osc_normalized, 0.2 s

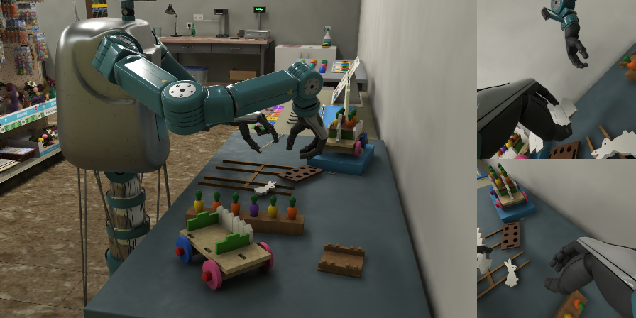R 510 -305 1032, -43 40 -80, 89 8 -44, 25, tips 15 27 124, 24 67 125, 6 67 126. L 453 -125 995, 56 -22 -80, -73 34 -60, 31, tips 15 -15 124, 15 -77 125, 6 -44 63. Base. Camera 285 -1472 1403, 6 95 -32, 100 -6 0

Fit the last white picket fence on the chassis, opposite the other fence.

[0.124, 0.242, 0.046, -0.128, 0.140, -0.070, 0.48, 0.000, 0.000, 0.000, 0.000, 0.000, 0.000, 0.000, 0.000, 0.000, 0.092, -0.185, 0.090, -0.071, -0.129, 0.068, 0.67, 0.000, 0.000, 0.000, 0.000, 0.000, 0.000, 0.000, 0.000, 0.000, 0.000, 0.000, 0.000]
